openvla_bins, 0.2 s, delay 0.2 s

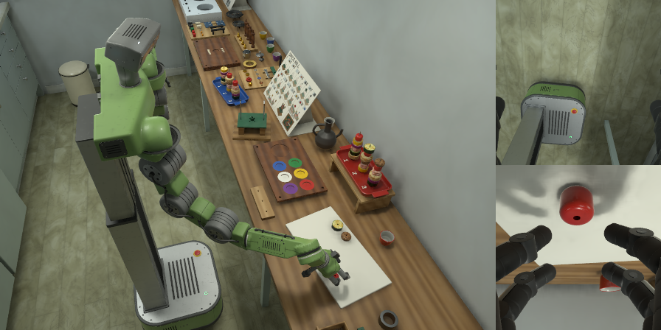R 325 380 1336, 54 43 72, -35 -67 66, 41, tips 18 -28 146, 18 29 147, -18 28 147, -18 -28 146. L -509 -434 2028, 0 70 71, 93 -26 26, 126, tips 18 74 147, 18 -74 147, -18 -74 147, -18 74 147. Base. Camera 2141, 0 -70 -71

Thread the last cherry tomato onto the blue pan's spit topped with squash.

128 133 132 128 128 128 26 128 126 127 128 128 126 128 128 127 128 127 127 128 128 128 128 128 128 255 128 128 128 128 128 128 128 128 128 128 128 128 128 128 128
